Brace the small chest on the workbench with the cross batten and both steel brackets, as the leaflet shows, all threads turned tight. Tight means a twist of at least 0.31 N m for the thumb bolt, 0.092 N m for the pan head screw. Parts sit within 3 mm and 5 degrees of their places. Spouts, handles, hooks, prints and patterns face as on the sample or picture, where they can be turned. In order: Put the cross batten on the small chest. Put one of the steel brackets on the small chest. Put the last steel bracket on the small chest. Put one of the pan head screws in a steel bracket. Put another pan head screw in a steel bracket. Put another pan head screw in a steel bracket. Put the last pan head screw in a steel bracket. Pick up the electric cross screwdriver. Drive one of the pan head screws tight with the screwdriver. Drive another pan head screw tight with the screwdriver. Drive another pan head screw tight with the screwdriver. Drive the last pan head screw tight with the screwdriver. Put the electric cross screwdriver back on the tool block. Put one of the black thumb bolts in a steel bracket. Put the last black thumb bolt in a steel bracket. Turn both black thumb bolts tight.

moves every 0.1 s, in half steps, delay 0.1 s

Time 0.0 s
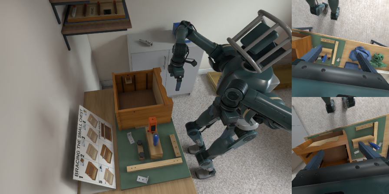C548 R540674432500600499514499401110e558632505 L576665355501600500515500401110e638622313

hold
R500494500 L500494500
R500480500e500482500 L500480500e500482500
R500464500e500464500 L500464500e500464500
R500452500e500454500 L500452500e500454500
R500450500e500454498 L500450500e500454502
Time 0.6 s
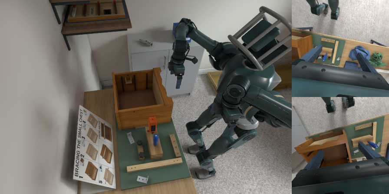C548 R540669432500600499514499401110e558628505 L576659355501600500515500401110e638618313

R500454500e500456498 L500454500e500456502
R500466500e500460500 L500466500e500460498
R500482500e498474502 L500482500e501474496
hold
hold
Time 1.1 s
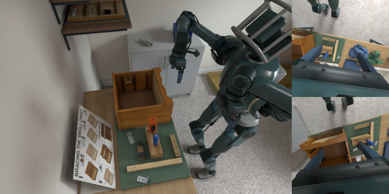C548 R540660432500600499514499401110e558617505 L576650355501600500515500401110e638608313

hold
hold
hold
B501498500
L500500500 B505494500
B509489501
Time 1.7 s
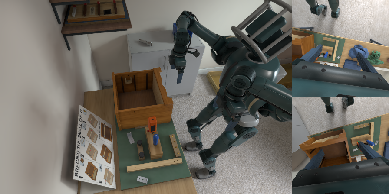C548 R540660432500600499514499401110e558617505 L576650355501600500515500401110e638608313

B513483501
B516478502
B520474502
B522471502
B525468502
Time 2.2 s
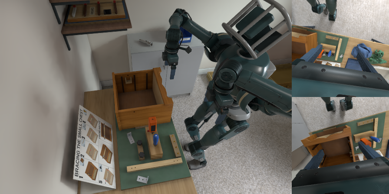C548 R530660441500600499514499401110e549617513 L567650364500600500516500401110e630608321

B526465503
B528463503
B529462503
B529462502
B528463502
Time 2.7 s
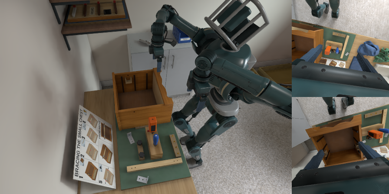C548 R513660457500600499515499401110e531617528 L550650380501600500517500401110e614608338

B527464503
B526466503
B524469502
B521473502
B518476502
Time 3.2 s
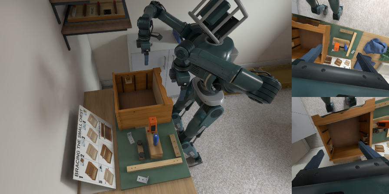C548 R496660472500600499516499401110e514617543 L534651395501600500518500402110e598608354

B515480502
B512485501
B508490500
hold
hold
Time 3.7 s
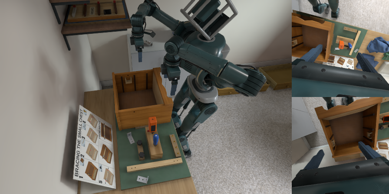C548 R488660479500600499517499401110e505617551 L527651402501600500518500402110e590608362

hold
hold
hold
hold
hold
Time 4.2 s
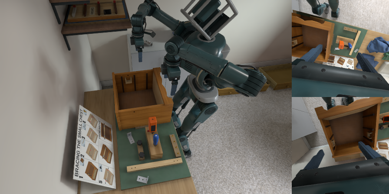C548 R489660478500600499517499401110e505617551 L527651402501600500518500402110e590608362

hold
hold
L501500496
L501498490500498502500
L502498484500494502500e514502500
L503498478500494502500e518500500
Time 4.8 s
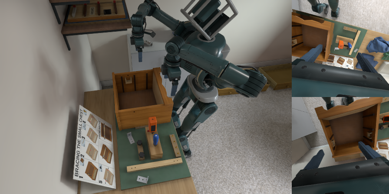C548 R489660478500600499517499401110e504617551 L527650401500600500519500402110e590608361

L503496474499494504500e522502499
L506496469499492504500e525506495
L507496463499490504500e529508496
L509496459499488506500e531512496
L512498455499488506500e535514494
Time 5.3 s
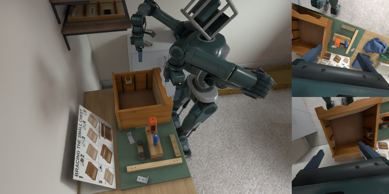C548 R489660478500600499517499401110e504617551 L529649392497600500526501404110e596609361

L514500451499488506500e537516495
L514502449501486504500e537518495
L517504448503486504500e539524493
L519508446503486506500e539528493
L521512444503488506500e539534491
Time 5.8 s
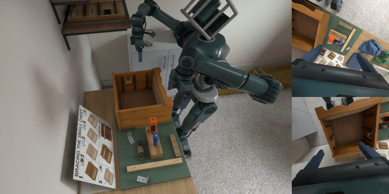C548 R489660478500600499517499401110e504617551 L533650379491600501538505408110e606615359

L523516446503488504500e535534492
L523520448505490505500e533538492
L520524450507490505500e531542492
L518528454508492503500
L517532458508494503500
